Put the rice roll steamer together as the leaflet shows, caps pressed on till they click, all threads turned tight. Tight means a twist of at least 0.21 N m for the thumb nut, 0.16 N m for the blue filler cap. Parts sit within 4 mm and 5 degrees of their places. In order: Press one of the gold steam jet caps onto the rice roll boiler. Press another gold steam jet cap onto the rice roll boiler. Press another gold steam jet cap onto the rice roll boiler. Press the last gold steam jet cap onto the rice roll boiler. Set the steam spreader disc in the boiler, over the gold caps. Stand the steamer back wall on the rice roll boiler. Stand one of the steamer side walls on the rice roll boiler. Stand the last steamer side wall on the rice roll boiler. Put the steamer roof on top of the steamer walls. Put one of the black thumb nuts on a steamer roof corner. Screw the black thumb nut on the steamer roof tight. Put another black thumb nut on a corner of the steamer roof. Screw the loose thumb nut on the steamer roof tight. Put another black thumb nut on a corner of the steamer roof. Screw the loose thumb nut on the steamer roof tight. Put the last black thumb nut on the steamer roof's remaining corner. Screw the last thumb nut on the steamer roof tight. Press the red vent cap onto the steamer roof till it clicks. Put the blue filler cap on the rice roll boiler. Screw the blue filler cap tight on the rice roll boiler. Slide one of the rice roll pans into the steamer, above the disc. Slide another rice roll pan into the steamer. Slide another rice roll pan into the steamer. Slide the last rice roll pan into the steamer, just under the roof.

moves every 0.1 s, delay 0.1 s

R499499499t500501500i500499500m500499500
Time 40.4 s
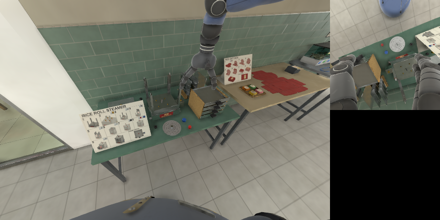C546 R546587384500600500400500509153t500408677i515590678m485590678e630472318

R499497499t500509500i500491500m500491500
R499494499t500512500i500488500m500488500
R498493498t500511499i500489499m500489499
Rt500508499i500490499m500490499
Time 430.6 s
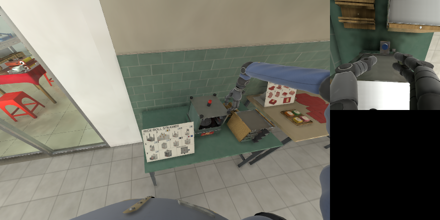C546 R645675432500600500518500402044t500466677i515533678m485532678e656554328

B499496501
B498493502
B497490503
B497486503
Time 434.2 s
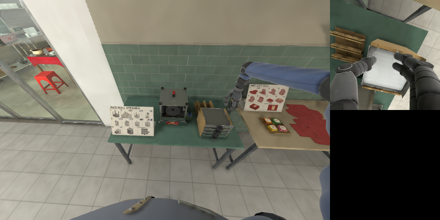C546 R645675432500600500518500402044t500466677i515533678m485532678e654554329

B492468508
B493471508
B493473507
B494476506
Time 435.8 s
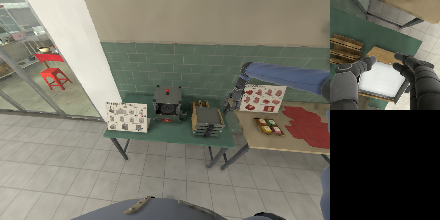C546 R644675431500600501517501401048t500464677i515535678m485534678e657554327

R473502475503505500500t500498500m500502500
R466504469504505500500
R462505466505506501500
R459506463505507501500
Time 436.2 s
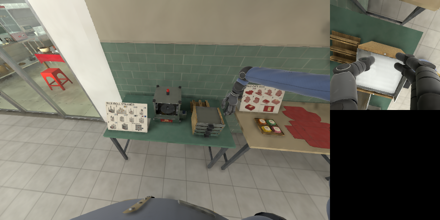C546 R632677420501600507510507401054t500461677i515537678m485537678e664555319

R458506463505507501500
R457506462505507501500e511507485
R460505464505507501500
R463505467504506501500
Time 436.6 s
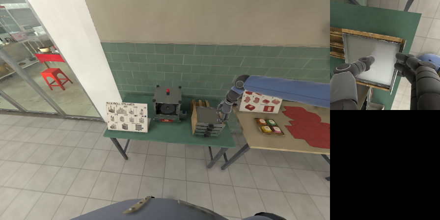C546 R615679406502599515500515401054t500461677i515537678m485537678e671557310

R468505471503505501500
R474504476502504501500
R480502482502503501500
R486500488502502501500
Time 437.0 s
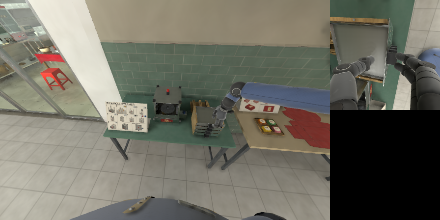C546 R603682395502598520492520402054t500461677i515537678m485537678e674560307

R492499493
R496499496500501500500
hold
hold
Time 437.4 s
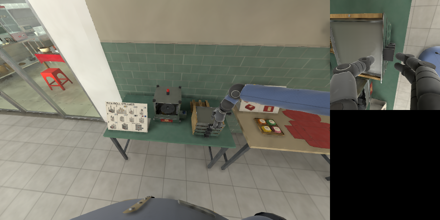C546 R600682392502598521490521403054t500461677i515537678m485537678e674561307

hold
R499507498500499500500
R500515497500498500500
R500520497e499509500
R499519499e498507502
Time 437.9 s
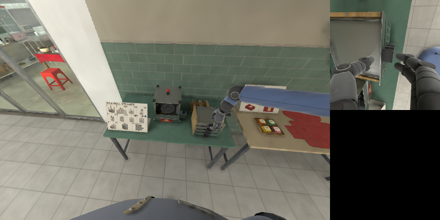C546 R601686392502598520492521402054t500461677i515537678m485537678e674563307

R498516498e497509502
R498511498e499508500
R499504499
hold
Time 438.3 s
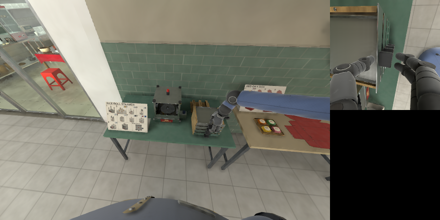C546 R601693391502598520492520402054t500461677i515537678m485537678e673566307

hold
hold
Rt500504500i500496500m500496500
Rt500505500i500495500m500495500
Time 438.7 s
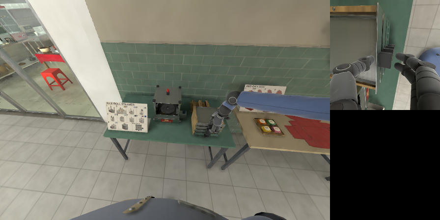C546 R601694392502598521492521403054t500461677i515537678m485537678e673566307

Rt500505500i500495500m500495500
Rt500505500i500495500m500495500
R499498499t500505500i500495500m500495500
Rt500501500i500495500m500495500
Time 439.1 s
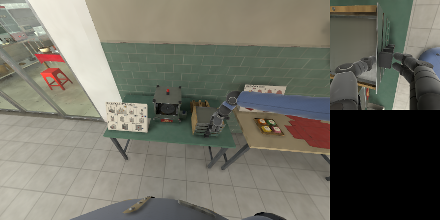C546 R601694392502598521492521403042t500467677i515531678m485531678e673566307

Ri500495500m500495500
Rt500502500i500499500m500499500
Rt500514496i500492498m500492498
Rt500526491i500484495m500484495
Rt500532486i500477491m500477491
Rt500530487
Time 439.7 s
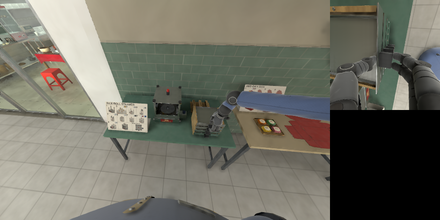C546 R601694392502598521492521402036t500470676i515528678m485528678e673566307

Rt500531487i500476491m500476491
Ri500476492m500476492
hold
R499498498
R498498490
R497497480
